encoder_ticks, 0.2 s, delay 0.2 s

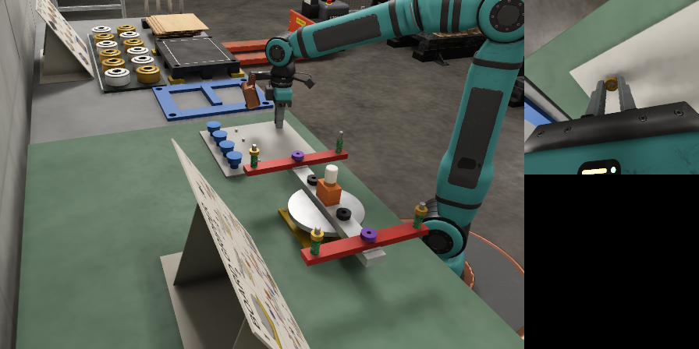R joints 50 -4 118 0 66 -35, 402 -404 23, 0 0 -100, 25 97 0, 20. Base. Camera 942 716 632, -34 -77 -54, -92 38 4
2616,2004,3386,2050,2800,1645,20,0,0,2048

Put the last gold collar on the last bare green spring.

2551,1923,3395,2050,2873,1715,15,0,0,2048
